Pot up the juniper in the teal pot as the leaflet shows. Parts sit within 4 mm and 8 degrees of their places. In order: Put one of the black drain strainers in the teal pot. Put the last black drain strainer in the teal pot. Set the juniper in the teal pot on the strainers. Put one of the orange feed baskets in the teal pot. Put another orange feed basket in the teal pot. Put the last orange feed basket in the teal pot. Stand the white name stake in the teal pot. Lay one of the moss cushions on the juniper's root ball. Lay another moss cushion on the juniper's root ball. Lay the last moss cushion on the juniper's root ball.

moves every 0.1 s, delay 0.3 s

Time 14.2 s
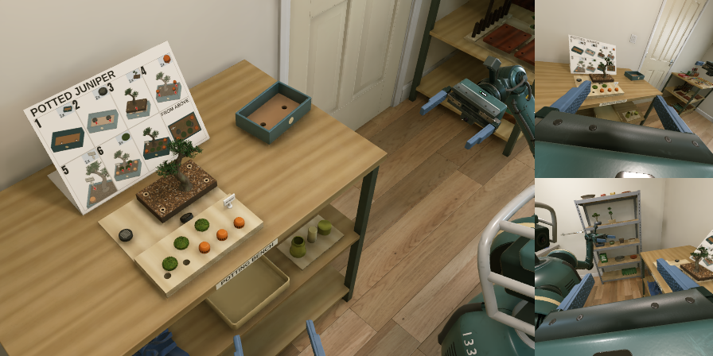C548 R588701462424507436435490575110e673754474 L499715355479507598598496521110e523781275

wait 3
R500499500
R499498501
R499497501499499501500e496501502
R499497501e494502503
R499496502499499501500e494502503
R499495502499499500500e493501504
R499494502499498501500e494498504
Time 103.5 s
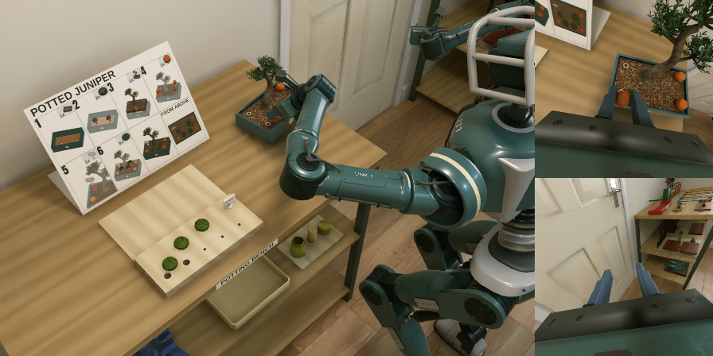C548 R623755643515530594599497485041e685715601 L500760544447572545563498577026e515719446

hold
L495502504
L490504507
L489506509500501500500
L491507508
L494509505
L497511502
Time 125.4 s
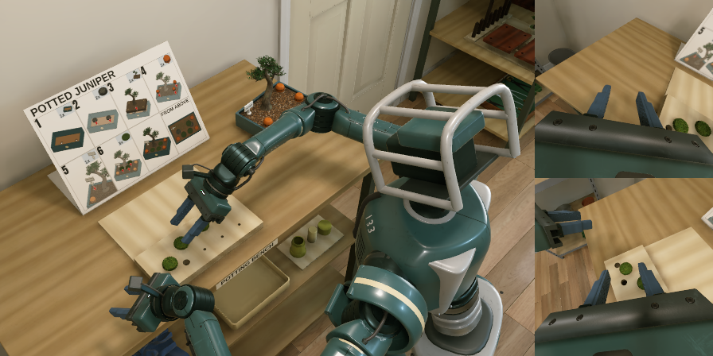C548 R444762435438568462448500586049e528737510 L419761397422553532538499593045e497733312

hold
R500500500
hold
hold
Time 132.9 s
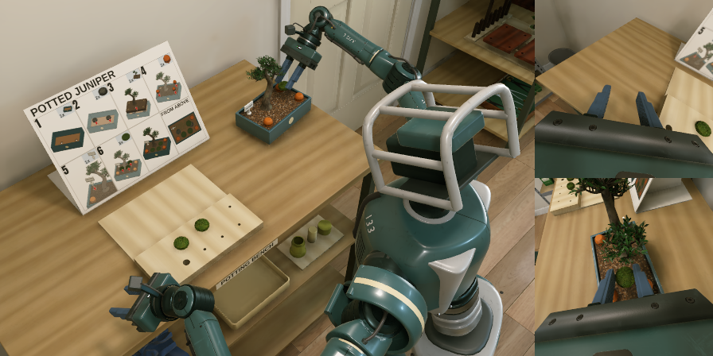C548 R505761576449569449430500571031e584739552 L419761397422553532538499593045e497733312

hold
hold
hold
R495506495
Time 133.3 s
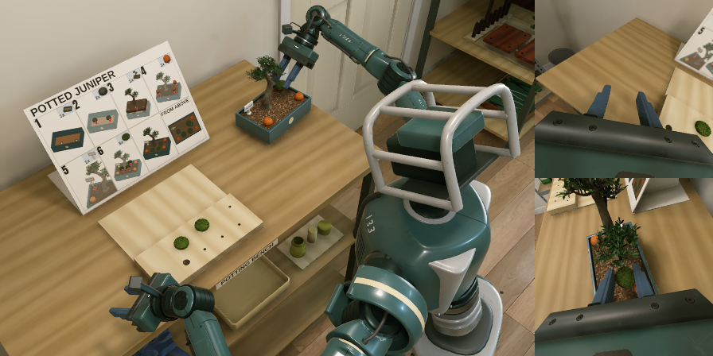C548 R505762576449569449429500571031e584739552 L419761397422553533538499593045e497733312

R492512491499501500500
R492515492
R496515496
R498515498
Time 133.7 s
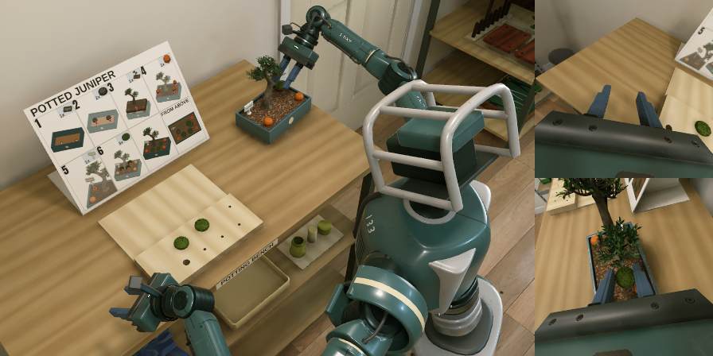C548 R503763575449569449430500571031e584741552 L419761397422553533538499593045e497733312

R500514499
R501508500
R500503500
hold
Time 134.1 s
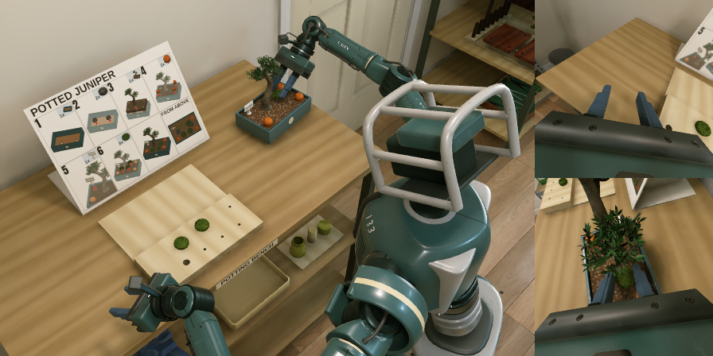C548 R502769574448569449430500572031e585743551 L419761397422553533538499593045e497733312

hold
hold
R500501500500500500511
hold
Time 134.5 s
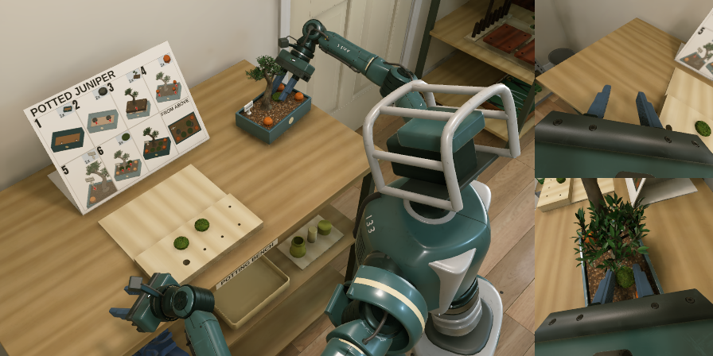C548 R502771574448568449430500572031e585744551 L419761397422553533538499593045e497733312

R500501500
hold
hold
hold
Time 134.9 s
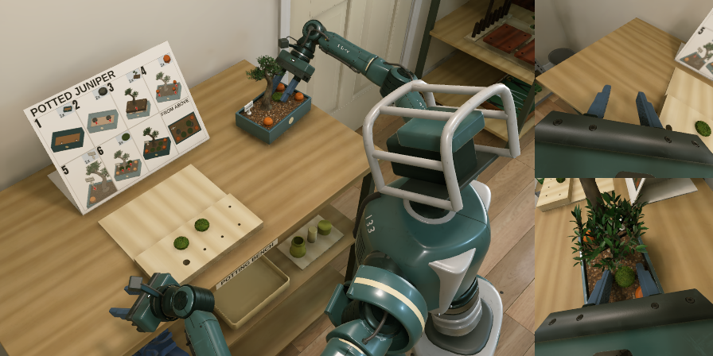C548 R502771574448568449430500572042e586744552 L419761397422553533538499593045e497733312

R501491501
R504482501500500500508
R512478494499503502500
R519481485497506503500
R521485471496508504500
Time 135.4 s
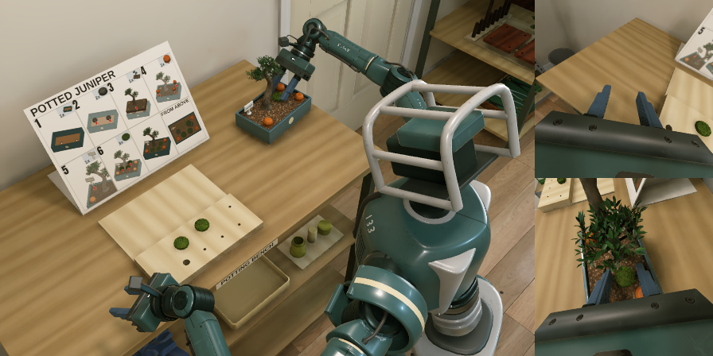C548 R503767574448568449430500572043e586743552 L419761397422553533538499593045e497733312

R516488459496509505500
R507493449497508504500
R497496446497507503500
R487499446498505502500
